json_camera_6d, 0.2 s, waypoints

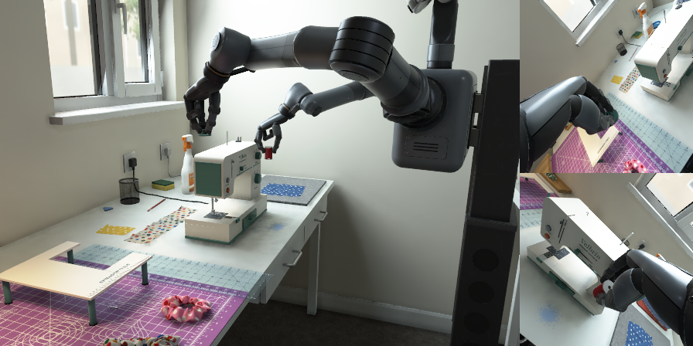R 31 -87 1533, -2 97 24, -98 -6 17, 21, tips 17 26 124, 25 63 125, 6 64 124, -14 43 56. L -139 -115 1080, -1 98 21, 76 15 -63, 5, tips 17 -36 123, 25 -58 125, 6 -56 125, -14 -42 56. Base. Camera 549, 1 -97 -23
{"right": {"position": [0.031, -0.087, 1.533], "rotation": [-0.178, 0.233, -0.956, -0.984, -0.058, 0.169], "gripper": 0.021, "thumb": [0.017, 0.026, 0.124], "index": [0.025, 0.063, 0.125], "middle": [0.006, 0.064, 0.124], "ring": [-0.014, 0.043, 0.056]}, "left": {"position": [-0.139, -0.115, 1.080], "rotation": [0.651, -0.153, 0.744, 0.759, 0.146, -0.634], "gripper": 0.005, "thumb": [0.017, -0.036, 0.123], "index": [0.025, -0.058, 0.125], "middle": [0.006, -0.056, 0.125], "ring": [-0.014, -0.042, 0.056]}, "base": [0.000, 0.000, 0.000]}

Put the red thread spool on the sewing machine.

{"right": {"position": [0.005, -0.132, 1.524], "rotation": [-0.169, 0.233, -0.958, -0.985, -0.056, 0.161], "gripper": 0.006, "thumb": [0.018, 0.040, 0.120], "index": [0.024, 0.056, 0.123], "middle": [0.006, 0.058, 0.122], "ring": [-0.013, 0.043, 0.056]}, "left": {"position": [-0.127, -0.122, 1.116], "rotation": [0.670, -0.149, 0.727, 0.742, 0.150, -0.653], "gripper": 0.000, "thumb": [0.019, -0.054, 0.117], "index": [0.024, -0.049, 0.122], "middle": [0.006, -0.048, 0.121], "ring": [-0.013, -0.042, 0.057]}, "base": [0.000, 0.000, 0.000]}
